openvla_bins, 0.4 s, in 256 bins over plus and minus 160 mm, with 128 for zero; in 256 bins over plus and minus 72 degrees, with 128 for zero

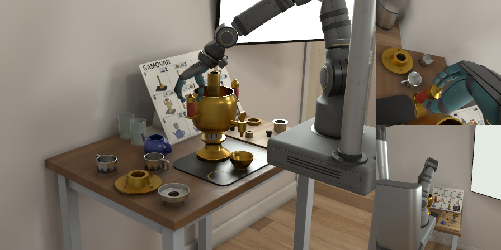R 8 -81 1653, 1 94 35, -100 0 4, 33, tips 12 16 104, 20 62 105, 6 62 105. Base. Camera 730, -1 -94 -35

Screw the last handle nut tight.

128 127 128 128 64 105 106 128 128 128 128 128 128 128 128 128 128 128 128
